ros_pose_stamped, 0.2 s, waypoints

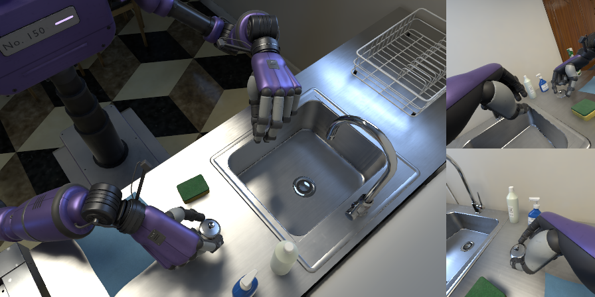R 924 74 217, -1 59 -80, 100 2 0, 38, tips 26 38 218, 26 124 219, 11 79 109, -18 75 98, -39 73 89. L 825 359 357, 42 -46 -78, -78 26 -57, 21, tips 26 -58 218, 42 -106 220, 11 -106 219, -17 -71 115, -37 -69 104. Camera 1231 -73 1232, -42 30 -85, 62 79 -3
right_pose: {position: {x: 0.9242, y: 0.0740, z: 0.2170}, orientation: {x: -0.664, y: -0.679, z: -0.220, w: 0.223}}
right_gripper: {position: 0.0377}
right_thumb: {thumb_x: 0.0257, thumb_y: 0.0378, thumb_z: 0.2175}
right_index: {index_x: 0.0264, index_y: 0.1240, index_z: 0.2194}
right_middle: {middle_x: 0.0110, middle_y: 0.0793, middle_z: 0.1095}
right_ring: {ring_x: -0.0178, ring_y: 0.0749, ring_z: 0.0978}
right_little: {little_x: -0.0387, little_y: 0.0731, little_z: 0.0889}
left_pose: {position: {x: 0.8251, y: 0.3593, z: 0.3573}, orientation: {x: -0.514, y: 0.791, z: -0.327, w: 0.051}}
left_gripper: {position: 0.0213}
left_thumb: {thumb_x: 0.0260, thumb_y: -0.0582, thumb_z: 0.2176}
left_index: {index_x: 0.0416, index_y: -0.1057, index_z: 0.2197}
left_middle: {middle_x: 0.0113, middle_y: -0.1056, middle_z: 0.2190}
left_ring: {ring_x: -0.0172, ring_y: -0.0708, ring_z: 0.1152}
left_little: {little_x: -0.0372, little_y: -0.0688, little_z: 0.1043}

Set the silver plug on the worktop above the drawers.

right_pose: {position: {x: 0.9246, y: 0.0732, z: 0.1957}, orientation: {x: -0.666, y: -0.679, z: -0.218, w: 0.220}}
right_gripper: {position: 0.0221}
right_thumb: {thumb_x: 0.0275, thumb_y: 0.0525, thumb_z: 0.2154}
right_index: {index_x: 0.0286, index_y: 0.1088, index_z: 0.2165}
right_middle: {middle_x: 0.0110, middle_y: 0.0794, middle_z: 0.1095}
right_ring: {ring_x: -0.0182, ring_y: 0.0755, ring_z: 0.0973}
right_little: {little_x: -0.0375, little_y: 0.0722, little_z: 0.0894}
left_pose: {position: {x: 0.8247, y: 0.3599, z: 0.3568}, orientation: {x: -0.515, y: 0.791, z: -0.327, w: 0.051}}
left_gripper: {position: 0.0206}
left_thumb: {thumb_x: 0.0261, thumb_y: -0.0588, thumb_z: 0.2176}
left_middle: {middle_x: 0.0112, middle_y: -0.1057, middle_z: 0.2190}
left_ring: {ring_x: -0.0173, ring_y: -0.0708, ring_z: 0.1154}
left_little: {little_x: -0.0367, little_y: -0.0689, little_z: 0.1044}
